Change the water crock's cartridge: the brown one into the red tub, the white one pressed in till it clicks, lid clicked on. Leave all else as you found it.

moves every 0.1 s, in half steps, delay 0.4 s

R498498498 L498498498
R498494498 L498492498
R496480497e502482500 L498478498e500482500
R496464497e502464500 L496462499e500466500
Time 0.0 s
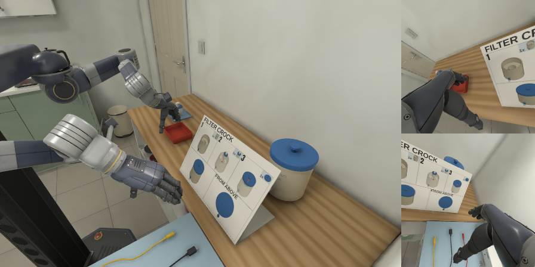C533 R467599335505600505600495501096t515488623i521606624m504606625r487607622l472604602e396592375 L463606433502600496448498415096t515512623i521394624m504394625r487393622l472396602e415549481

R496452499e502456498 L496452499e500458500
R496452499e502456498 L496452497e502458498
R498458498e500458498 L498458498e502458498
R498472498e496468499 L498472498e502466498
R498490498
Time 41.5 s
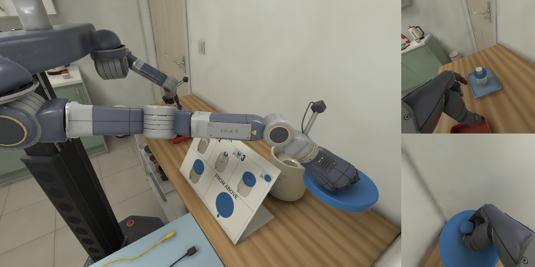C533 R590596344560572535550500414009t515530623i515565625m506544563r490542556l478541551e469564367 L457628536523595523559506419056t515502624i515405626m507457574r490460566l479461560e394547516

L494510559500490500500e520512504
L495520528500494500500
L497512510
hold
hold
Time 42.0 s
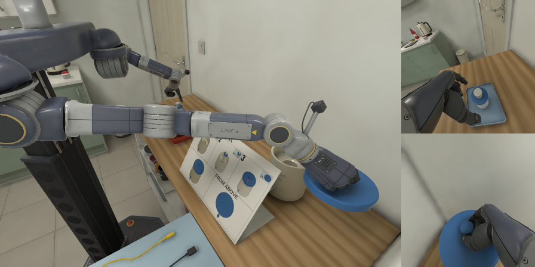C533 R590596344560572535550500414009t515530623i515565625m506544563r490542556l478541551e469564367 L455628562519595525570505429056t515502624i515405626m507457574r490460566l479461560e397548516

hold
L497500497
hold
hold
hold
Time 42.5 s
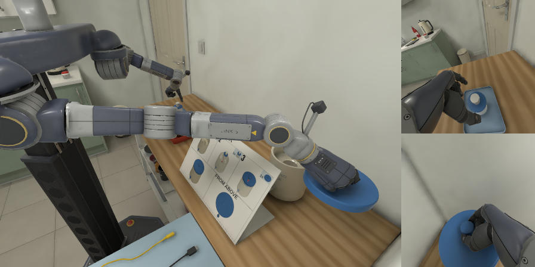C533 R590596344560572535550500414009t515530623i515565625m506544563r490542556l478541551e469564367 L455631564518595525571505430056t515502624i515405626m507457574r490460566l479461560e397549516

L496516507500498500500t500491500i500508500
L493532515t500488500i500511500
Rt504540478i510452472r500501500 L494538511t500488500i500511500
L496534505t500489500i500511500
L498532499t500489500i500511500
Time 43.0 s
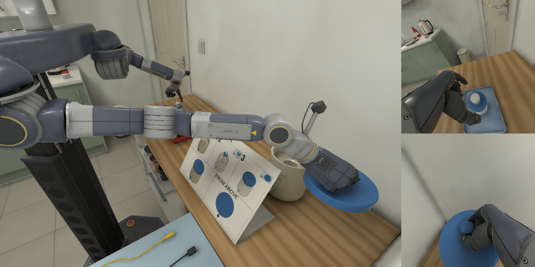C533 R590596344560572535550500414009t515530623i515565625m506544563r490542556l478541551e469564367 L455633565518595525571505430053t515500624i515407626m507457574r490460566l479461560e398550516

L499528497t500490500i500512500e513514500
Rt509538480 L499516497t500491500i500513500
L498504499t500491500i501513500
Lt500490500i501512500
Lt500489500i500507500
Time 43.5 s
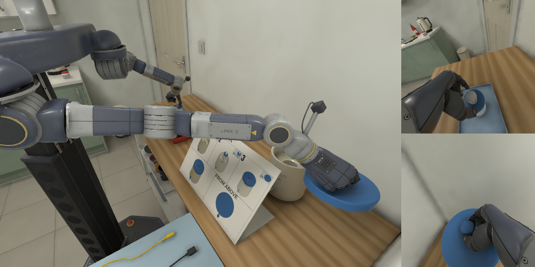C533 R590596344560572535550500414008t511532622i516565625m506544563r490543556l478541551e469564367 L455643566518595525571505430025t515481624i515426626m507457574r490460566l479461560e400556516

Lt501494498i501509497l500500499
Lt502479492i504525489m500500498r500500497l500500498
Lt504466484i508537479m500500497l501500497
Lt506459479i509539476m500500497r500500497
Lt506457478i509540475m500500497r500500497l501500497
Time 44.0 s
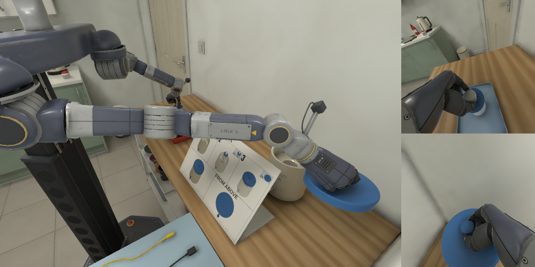C533 R590596344560572535550500414008t512532622i516565625m506544563r490543556l478541551e469564367 L455643566518595525572505430010t515472625i515437627m507457574r490460566l479461560e400557516

Rt510538480 Lt506457477i509541474m500500497r500500497
Li510543473m500500497r500500497l500500498
Lt506458477i510545471m500500497r500500497l500500498
Lt506459478i510546470m500500497l500500498
Lm500500497r500499498l500499498
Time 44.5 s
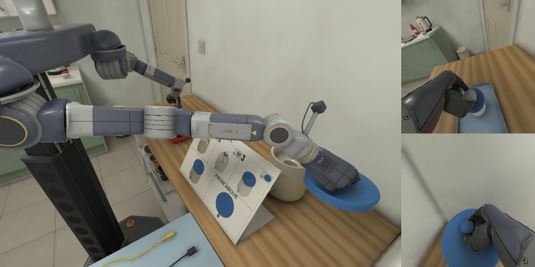C533 R590596344560572535550500414008t513532622i516565625m506544563r490543556l478541551e469564367 L455643566518595525572505430007t515470623i515438625m507457570r490460561l480461555e400557516

L496494499
L496474499m500499497r499499498l500499499
L500452494
L514440475501506498500
L531438455500514500500r500498499l500499499e499460504
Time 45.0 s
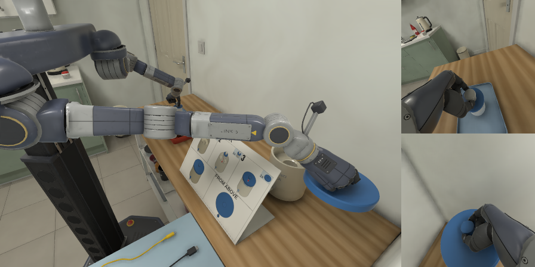C533 R590596344560572535550500414008t514532622i516565625m506544563r490543556l478541550e469564367 L455643566518595525572505430007t515469623i516437625m507456565r491460558l479460552e400557516

L547450433500520500500e517468506
L559466420500524500500e523482505
Rt509538480i510452473l500501500 L563474415500528500500e530488505
L561474415500530500500e534490505
L561474415500530500500e541490505
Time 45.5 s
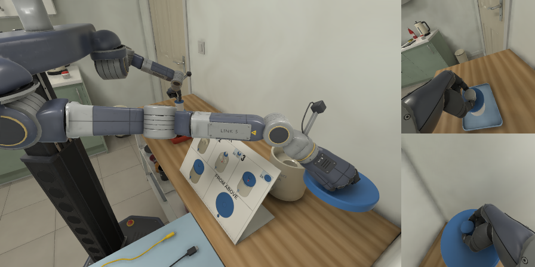C533 R590596344560572535550500414008t514532622i516565625m506544563r490543556l478541550e469564367 L461629558520595524565505424007t515468623i516437625m507455563r490458556l478459551e399548517

L561474415500530500500e545492504
L561472415500530500500e547496503
L562474413498530499500e554494503
L561474415498530499500e557494499
L563472415501530498500e561494494
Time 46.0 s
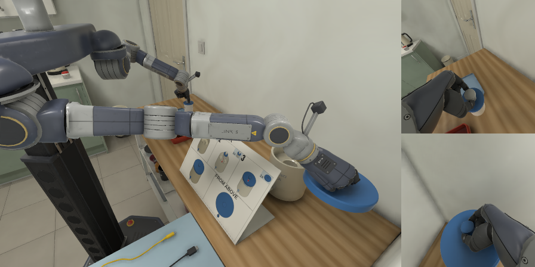C533 R590596344560572535550500414008t515532622i515565625m506544563r490543556l478542550e469564367 L479623534526595518542506409007t515468623i516437625m507455563r490458556l478459551e408545518

L561474415501532498500e561498492
L561474415500532500500e561496492
L561474415500532500500e566494485
L561474415498532499500e567492482
L561474415498532499500e563494480
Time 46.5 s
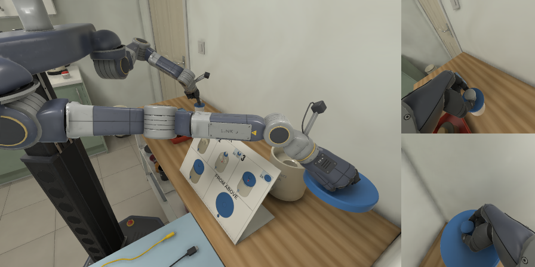C533 R590596344560572535550500414008t515532622i515565625m506544563r490543556l478542550e469565367 L497616510530595509514506401007t515468623i516437625m507455563r490458556l478459551e424543517

L563472415500532500500e567492475
L563472415500532500500e566492473
L561472415501532498500e559492473
L561472415501532498500e559494468
L561474415498532499500e558496464
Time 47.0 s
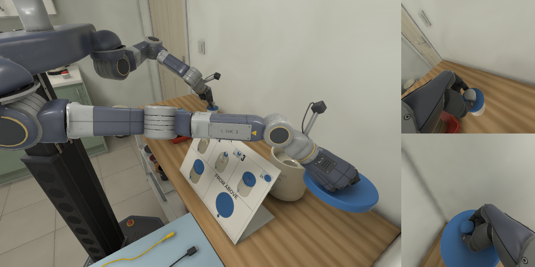C533 R591596344560572535550500414008t515532622i515565625m506544563r490543556l478542550e469564367 L515609487531595500483505402007t515468623i516437625m507455563r490458556l478459551e441541513

L563474415498530499500e557496462
L563472415501530498500e556494457
L561472415501530498500e552492456
L561470415501530498500e548494457
L561472415500530500500e550498449
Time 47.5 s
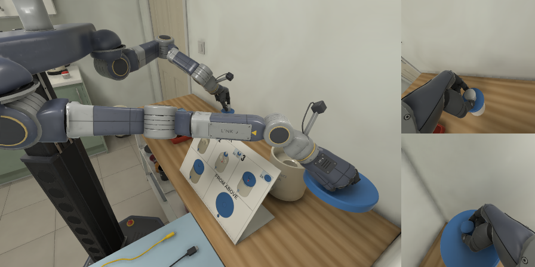C533 R591596344560572535550500414008t515532622i515565625m506544563r490543556l478542550e469564367 L533603463529595490455505411007t515468623i516437625m507455563r490458556l478459551e457539503

L563474415498528499500e546502450
L563474415498528499500e546502443
L561476415501528498500e542498440
L562480413501528498500
L564484413501528498500
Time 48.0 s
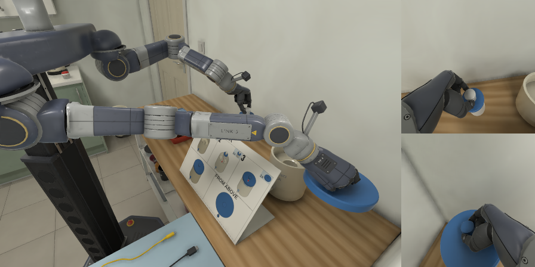C533 R590596344560572535550500414008t515532622i515565625m506544563r490543556l478542550e469564367 L551596440525595482432505427007t515468623i516437625m507455563r490458556l478459551e471538490

L564492413499530497500t508460479i511547470l500499500
L564498413498530499500e535516419
L562504417500528500500
L559504420501528498500
L546506435499522497500
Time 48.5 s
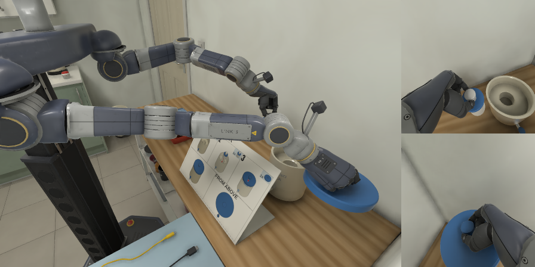C533 R591596344560572535550500414008t515532622i515565625m506544563r490543556l478542550e469564367 L569592416520595476414505449007t515468623i515437625m507455563r490458556l478459551e482540472

L531502455499516497500
L515500480
Lt504460479i511547469
hold
L495498503501500498500
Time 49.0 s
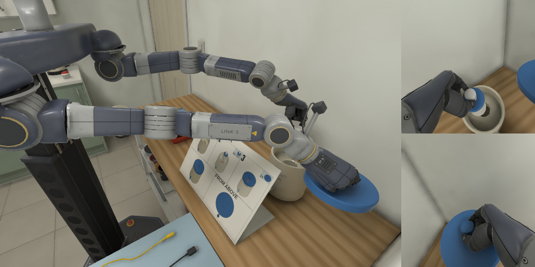C533 R591596343560572535550500414008t515532622i515565625m506544563r490543556l478542550e469564367 L584593396513595472405504470007t517468623i515437625m507455563r490457556l478458551e487545451

hold
hold
hold
hold
hold
